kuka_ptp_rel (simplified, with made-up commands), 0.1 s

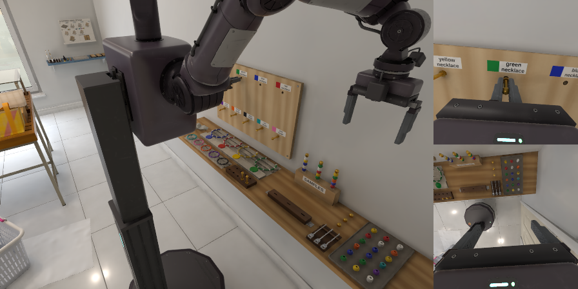R joints 4 139 -12 99 -74 47 100, 370 -506 522, 0 0 -100, 0 -100 0, 110. L joints 0 5 17 109 -17 -17 10, 636 323 397, 100 0 0, 0 -100 0, 11. Torso joints 880. Base. Camera -214 -731 793, 48 71 -51, 82 -57 -2

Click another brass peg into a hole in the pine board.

R: PTP_REL {A1 -0.07, A2 0.00, A3 0.04, A4 -0.04, A5 0.02, A6 0.01, A7 0.01}
L: PTP_REL {A1 0.76, A2 0.07, A3 -0.26, A4 -0.96, A5 0.22, A6 0.13, A7 -0.26}
L: GRIP(0.2)
